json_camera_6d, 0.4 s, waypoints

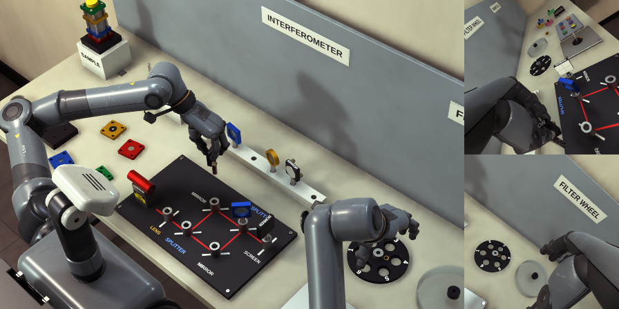R 289 176 1515, 8 68 73, 70 -56 45, 96, tips 17 -13 122, 29 106 123, 6 107 125, -18 107 121. L -55 -6 1906, 10 67 73, -90 -26 36, 7, tips 16 -35 123, 24 -58 125, 6 -59 124, -13 -42 57. Base. Camera 2424, -8 -68 -73
{"right": {"position": [0.289, 0.176, 1.515], "rotation": [-0.715, -0.471, 0.517, 0.695, -0.559, 0.451], "gripper": 0.096, "thumb": [0.017, -0.013, 0.122], "index": [0.029, 0.106, 0.123], "middle": [0.006, 0.107, 0.125], "ring": [-0.018, 0.107, 0.121]}, "left": {"position": [-0.055, -0.006, 1.906], "rotation": [-0.427, 0.695, -0.578, -0.899, -0.256, 0.356], "gripper": 0.007, "thumb": [0.016, -0.035, 0.123], "index": [0.024, -0.058, 0.125], "middle": [0.006, -0.059, 0.124], "ring": [-0.013, -0.042, 0.057]}, "base": [0.000, 0.000, 0.000]}

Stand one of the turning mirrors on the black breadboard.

{"right": {"position": [0.290, 0.176, 1.515], "rotation": [-0.715, -0.472, 0.517, 0.695, -0.560, 0.451], "gripper": 0.096, "thumb": [0.017, -0.013, 0.122], "index": [0.029, 0.106, 0.124], "middle": [0.006, 0.107, 0.125], "ring": [-0.018, 0.107, 0.121]}, "left": {"position": [-0.059, 0.068, 1.846], "rotation": [-0.853, 0.428, -0.299, -0.514, -0.586, 0.626], "gripper": 0.000, "thumb": [0.021, -0.070, 0.106], "index": [0.022, -0.039, 0.117], "middle": [0.006, -0.044, 0.116], "ring": [-0.013, -0.041, 0.057]}, "base": [0.000, 0.000, 0.000]}
